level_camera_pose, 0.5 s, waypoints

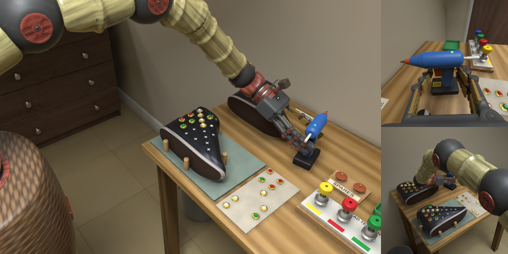R 347 613 703, 70 46 -55, -62 0 -79, 66. Camera 694, 0 63 78, 100 0 0
R587653426570546445438500421066

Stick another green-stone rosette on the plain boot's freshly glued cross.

R579648432570546445438500422066
